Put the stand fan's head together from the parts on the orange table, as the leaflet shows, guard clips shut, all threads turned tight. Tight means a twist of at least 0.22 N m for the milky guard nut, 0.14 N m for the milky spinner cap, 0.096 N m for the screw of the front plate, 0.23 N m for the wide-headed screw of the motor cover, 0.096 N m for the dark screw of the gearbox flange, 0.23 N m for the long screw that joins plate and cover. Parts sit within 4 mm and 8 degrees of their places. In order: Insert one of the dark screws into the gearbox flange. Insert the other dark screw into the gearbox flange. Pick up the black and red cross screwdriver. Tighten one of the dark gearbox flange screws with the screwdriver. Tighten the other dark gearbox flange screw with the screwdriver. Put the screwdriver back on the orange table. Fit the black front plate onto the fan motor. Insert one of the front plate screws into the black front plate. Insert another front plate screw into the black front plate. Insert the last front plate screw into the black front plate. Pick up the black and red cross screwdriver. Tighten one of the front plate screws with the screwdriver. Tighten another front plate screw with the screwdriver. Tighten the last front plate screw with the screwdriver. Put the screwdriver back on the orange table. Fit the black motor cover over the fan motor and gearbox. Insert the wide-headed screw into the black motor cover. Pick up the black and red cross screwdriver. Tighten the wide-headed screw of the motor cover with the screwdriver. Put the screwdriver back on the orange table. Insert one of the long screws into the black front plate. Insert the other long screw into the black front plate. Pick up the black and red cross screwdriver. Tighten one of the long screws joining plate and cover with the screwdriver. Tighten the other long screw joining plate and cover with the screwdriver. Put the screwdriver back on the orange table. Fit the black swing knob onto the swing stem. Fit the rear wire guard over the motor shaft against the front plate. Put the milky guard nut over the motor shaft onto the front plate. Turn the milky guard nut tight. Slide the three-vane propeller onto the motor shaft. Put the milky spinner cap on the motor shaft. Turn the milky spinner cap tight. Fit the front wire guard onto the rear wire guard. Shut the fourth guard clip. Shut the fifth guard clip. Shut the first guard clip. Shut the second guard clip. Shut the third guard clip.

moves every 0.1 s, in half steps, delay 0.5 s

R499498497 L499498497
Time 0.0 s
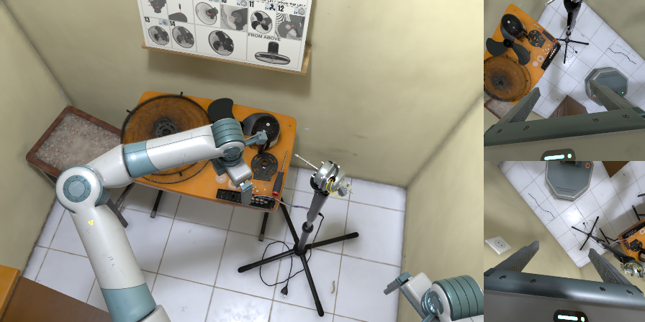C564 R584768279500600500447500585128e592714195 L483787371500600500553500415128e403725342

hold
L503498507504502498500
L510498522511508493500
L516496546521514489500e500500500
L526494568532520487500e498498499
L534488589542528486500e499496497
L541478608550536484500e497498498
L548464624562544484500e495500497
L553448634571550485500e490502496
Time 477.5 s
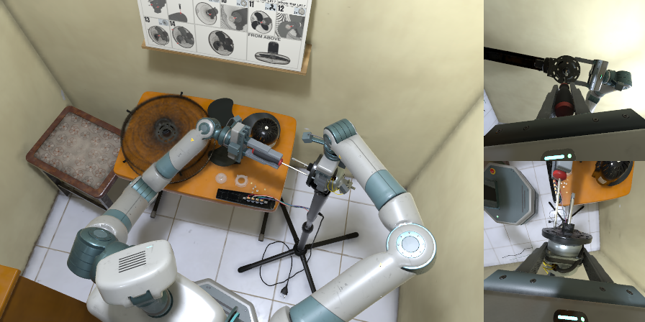C564 R555823390502600499551500586082e584746311 L519820403587498451515406530030e398859393

L493498503420502545500
L494498501391502562500
L497498498374504570500
L497500498369504574500
L498500496366504574500
L497498498366504574500
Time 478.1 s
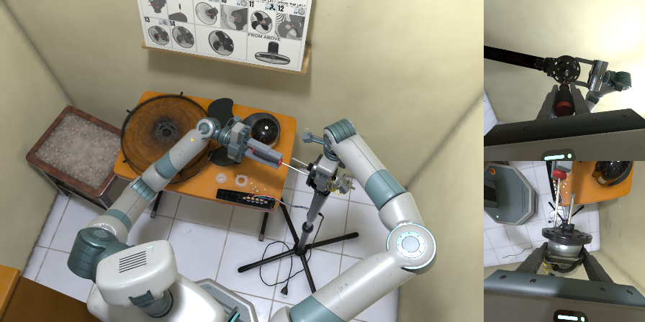C564 R555823390502600499551500586082e584746311 L519820403587498451523414545030e396858394

L497498498366502574500
L498498496366502574500
L498498496373502572500
L498498496406502552500
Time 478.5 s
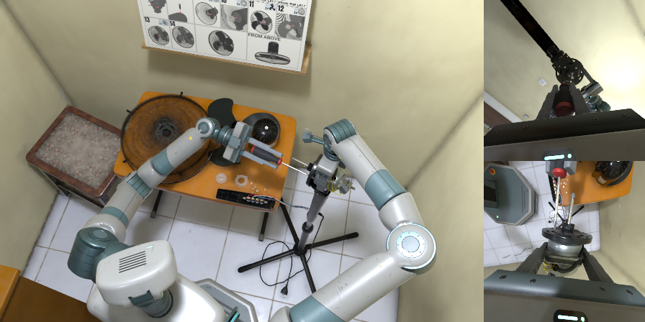C564 R555823390502600499552500586082e584746311 L519820403587498451546466582030e391854398

L499498497446502530500
L505498496
L510498492499500502500
L510498492539498479500
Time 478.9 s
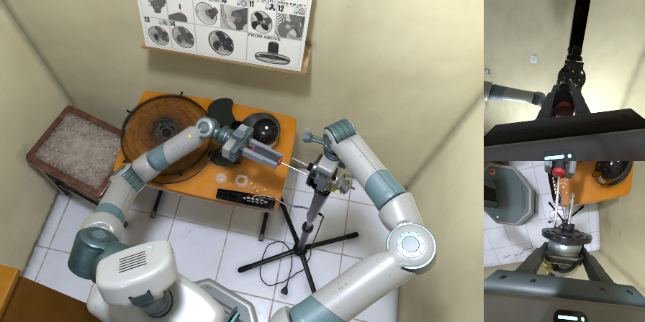C564 R555823390502600499552500586082e584746311 L518820403587498451544546577030e386848403

L506498494580498455500
L507498497612496438500
L507498497627496428500
L507498497632496424500
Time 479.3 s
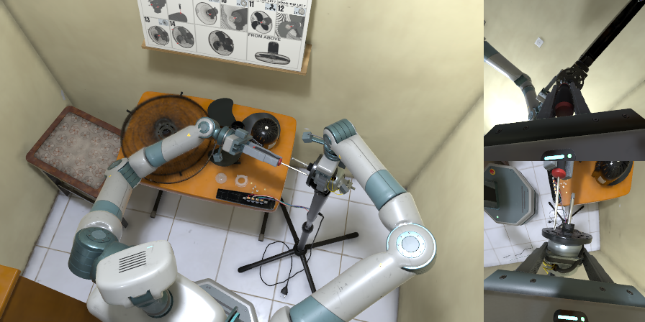C564 R555823390502600499552500586082e584746311 L519820403587498451534575557030e385846404

L507498497635496424500
L507498497636496422500
L505496496638496423500
L505496496638496423500
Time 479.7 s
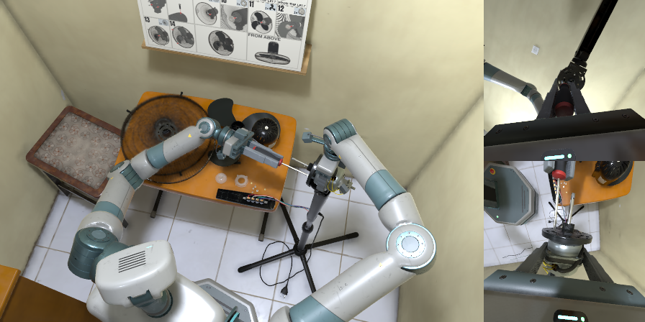C564 R555823390502600499551500586082e584746311 L519820403587498451546538580030e388850401

L505496496631496426500
L505496496596496444500
L505498496556498467500
hold
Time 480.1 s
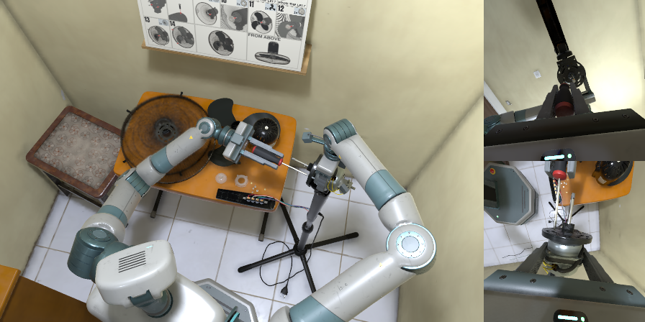C564 R555823390502600499551500586082e584746311 L519820403587498450544458579030e394856397

hold
hold
hold
L498498499
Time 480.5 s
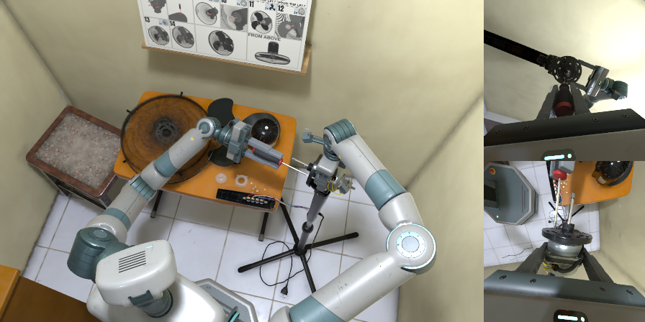C564 R555823390502600499551500586082e584746311 L519820403587498451518408536030e397859393

L494498501496498502500
L492498502461500521500
L492498502421502543500
L496500500389502560500
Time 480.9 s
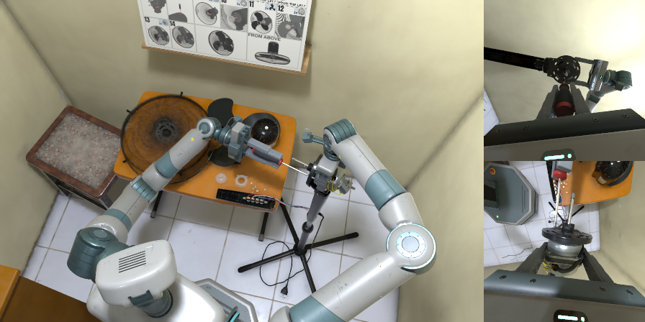C564 R555823390502600499551500586082e584746311 L519820403587498450515406530030e398859393

L497500498374504570500
L498500496369504574500
L498498496366504574500
L497498498366504574500
L497498498366504574500
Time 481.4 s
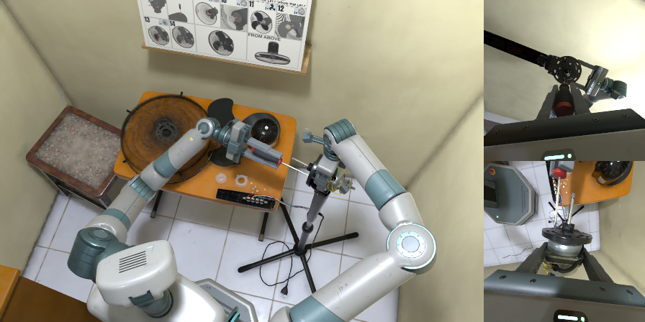C564 R555823390502600499552500586082e584746311 L519820403587498451530424557030e395857395

L497498498366504574500
L497498498373502572500
L499498497405502554500
L500498496
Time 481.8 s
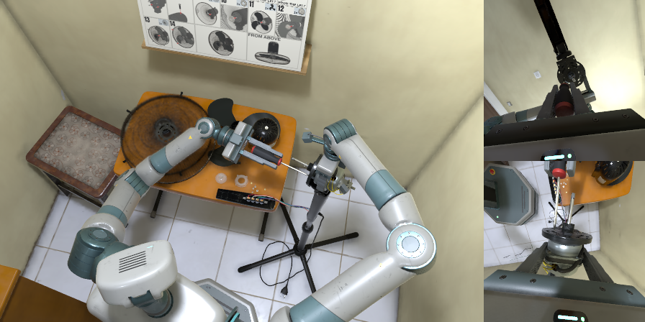C564 R555823390502600499552500586082e584746311 L519820403587498451549496587030e390853399

L507498493
L514498490500500500500
L513496491539500479500
L511498493580498455500
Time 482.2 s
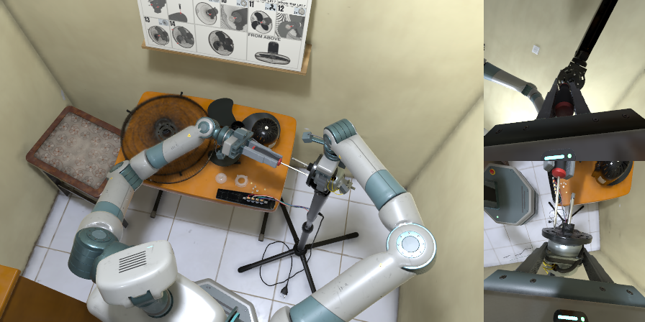C564 R555823390502600499552500586082e584746311 L518820403587498451538567564030e385847404

L510498495612496438500
L510498495627496428500
L510498495632496424500
L510498495635496424500
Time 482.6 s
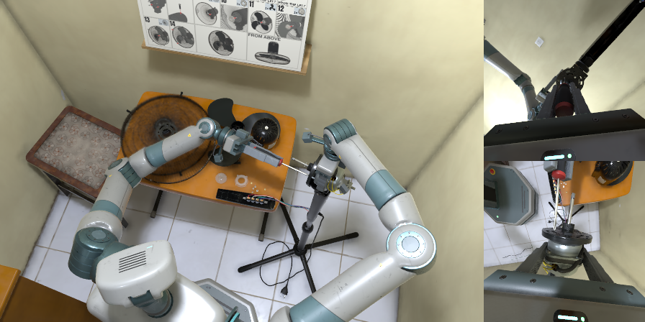C564 R555823390502600499551500586082e584746311 L519820403587498451536572560030e385846404

L509498494635496424500
L509498494636494422500
L509496494636494422500
L509496494631496426500
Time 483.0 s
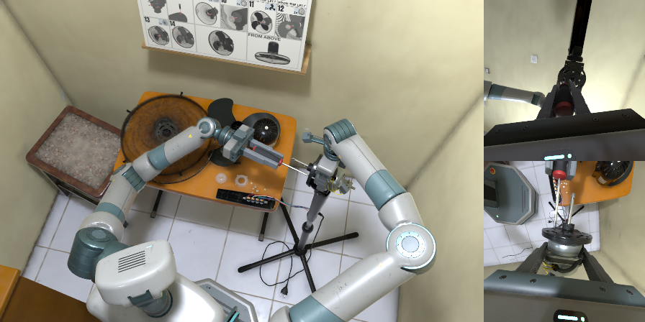C564 R555823390502600499551500586082e584746311 L519820403587499450550508586030e390851400

L509496494598496445500
L509496494559498466500
L510498492
hold
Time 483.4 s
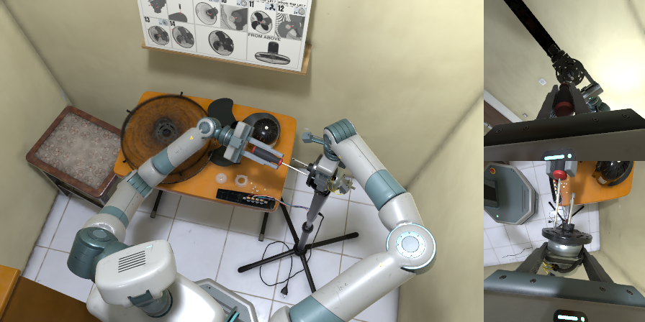C564 R555823390502600499551500586082e584746311 L519820403587498451535433565030e395857396

hold
hold
L498498499
L488498504496498502500
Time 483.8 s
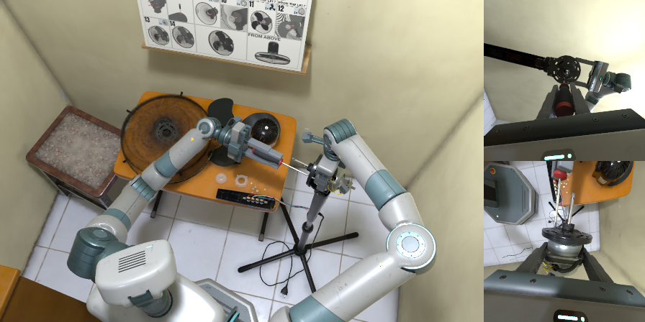C564 R555823390502600499551500586082e584746311 L519820403587498450516406531030e397858394

L476498511463500522500
L467500515424500542500
L474504512395502559500
L482508506382504565500
L493510500375504568500
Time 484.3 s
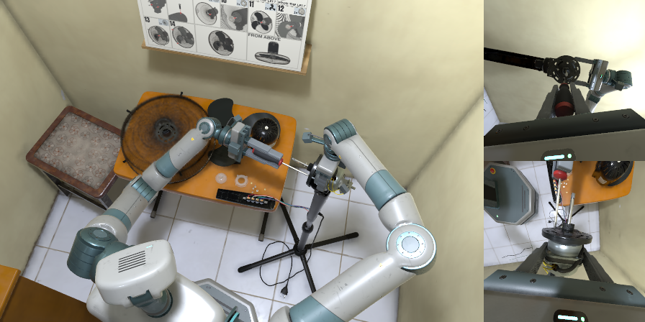C564 R555823390502600499551500586082e584746311 L519820403587498450515406530030e397859393

L497512501374504570500
L499514502373502572500
L500512500373502572500
L499512502373502572500
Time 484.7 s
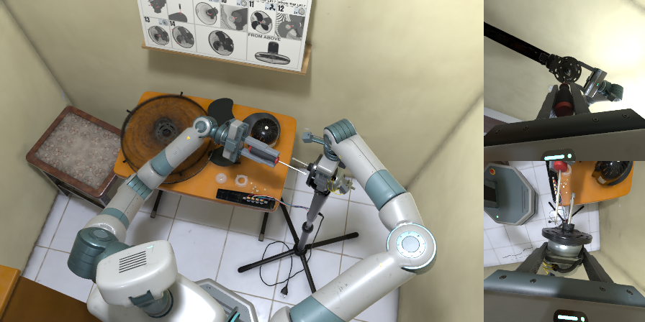C564 R555823390502600499552500586082e584746311 L516820405587498451534429562030e391856396

L500510500373504572500
L501508503373504572500
L502508504373504572500
L501508506373502572500
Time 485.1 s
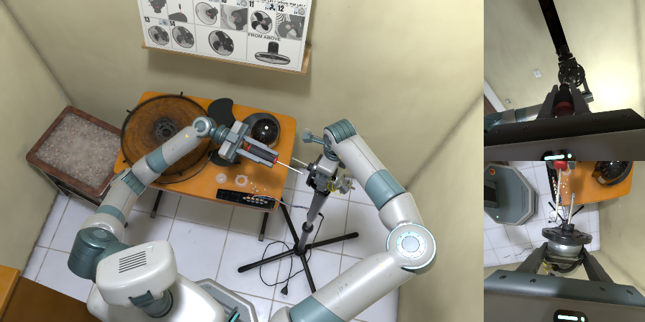C564 R555823390502600499552500586082e584746311 L515823405587498451549500587030e386852400

L501508506373502572500
L503506507373502572500
L503506507373502572500
L505504508373504572500
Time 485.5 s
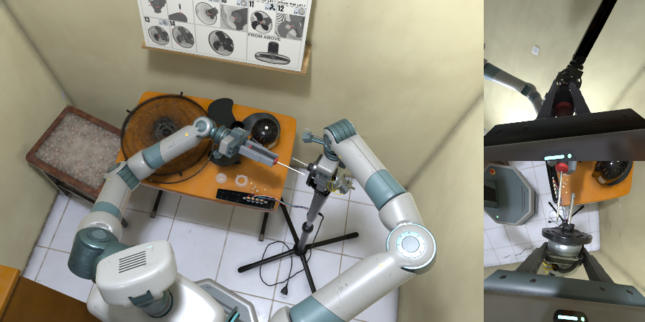C564 R555823390502600499552500586082e584746311 L516825406587498450536571560030e382846404

L504502509373504572500
L505502510373504572500
L505502510373502572500
L505502510373502572500
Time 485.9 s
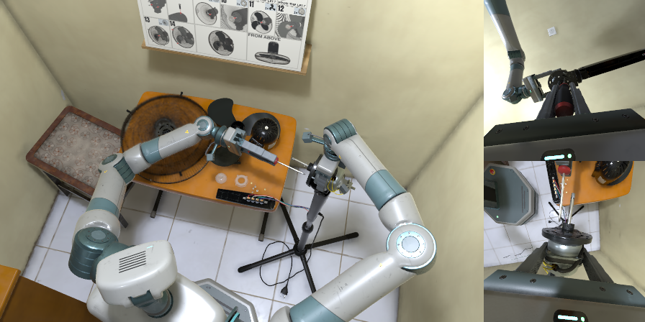C564 R555823390502600499552500586082e584746311 L516826407587498451501600497030e379839409

L504500512373504572500
L506500513373504572500
L506498513373504572500
L504498509375504573500
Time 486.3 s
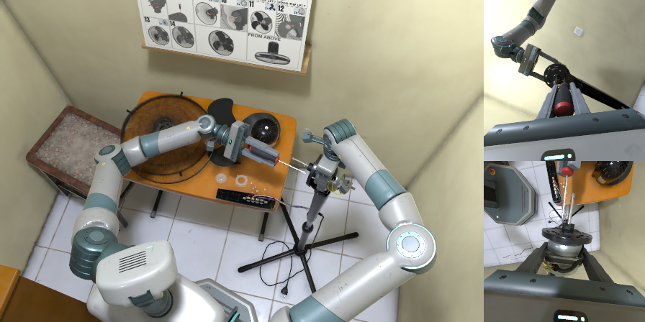C564 R555823390502600499552500586082e584746311 L517827408587497450465568436030e378831414

L501498506379504569500e509454520
L501498503412502551500
hold
hold
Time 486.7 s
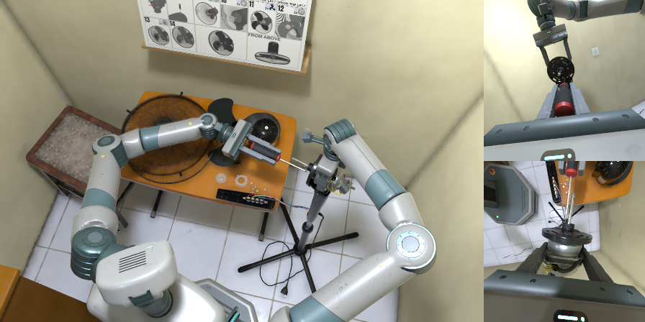C564 R555823390502600499552500586082e584746311 L518827411587497451451495413030e379823418

hold
L499498497497500501500
hold
hold
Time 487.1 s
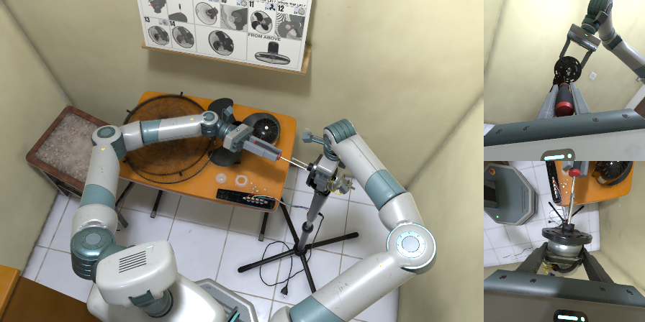C564 R555823390502600499552500586082e584746311 L519827412587498451462433436030e379816420

L499498497474500515500
L499498497447502528500
L499498497428502540500
L499498497419504544500
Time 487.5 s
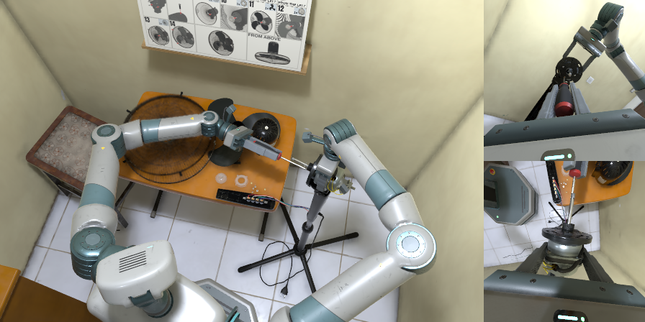C564 R555823390502600499552500586082e584746311 L519827412587498451464429440030e379816420

L501498498417504547500
L501498498419502546500
L501498498441502534500
L498498499
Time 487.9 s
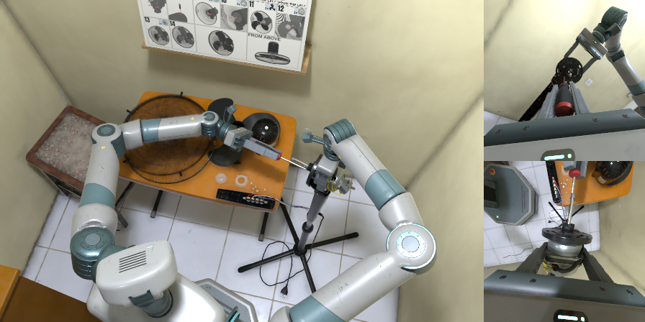C564 R555823390502600499552500586082e584746311 L519827412587498451471417452030e379814421

hold
hold
hold
hold
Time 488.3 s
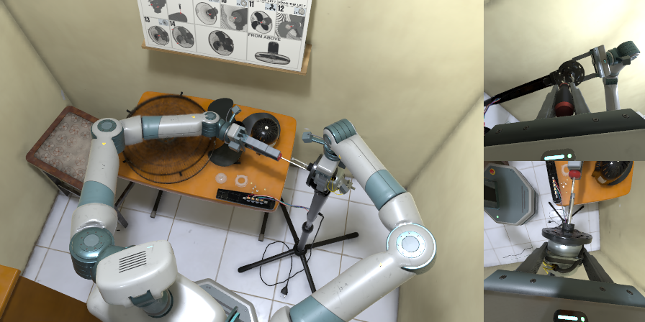C564 R555823390502600499552500586082e584746311 L519827412587498451494400494030e381808423

hold
L499498497500500500500
L503498495490500505500
L511498490472500515500e522474509
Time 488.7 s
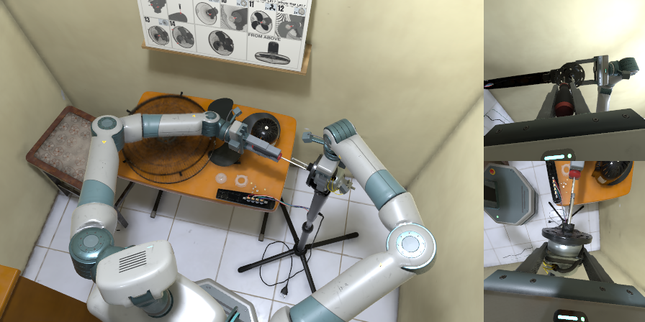C564 R555823390502600499552500586082e584746311 L519827412587498451499400504030e381807423

L515498488464500520500e526464511
hold
hold
L501498498495500504500
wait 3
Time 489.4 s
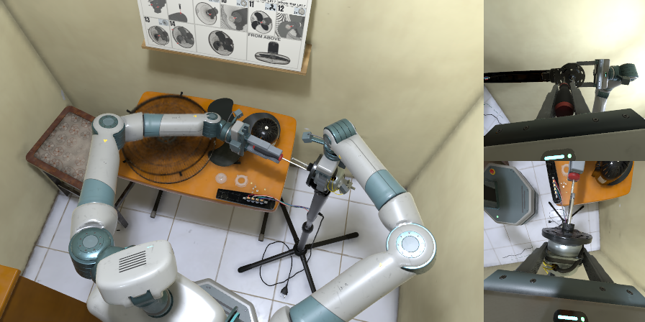C564 R555823390502600499552500586082e584746311 L521827411587497451506402517030e383803424

hold
L500498500e512494503
hold
hold
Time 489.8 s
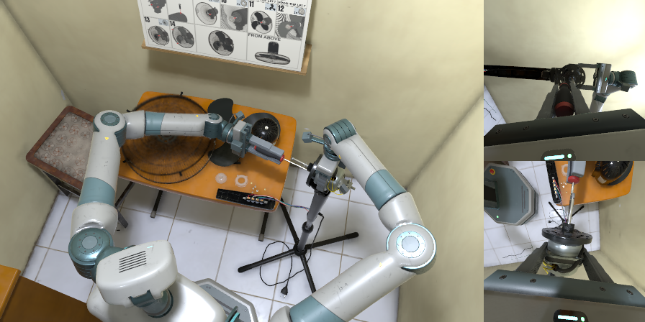C564 R555823390502600499552500586082e584746311 L521828410587498451509403521030e383802425

hold
hold
hold
hold
hold
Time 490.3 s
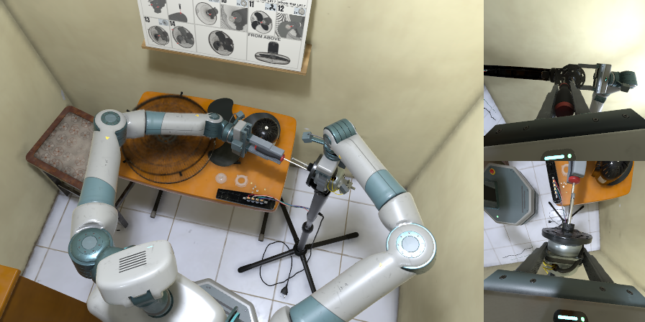C564 R555823390502600499552500586082e584746311 L521828411587498451509403521030e384801425

L497498498
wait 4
L502496497
L503496495e512492503
L509496494e517490503
L513498491e521488504
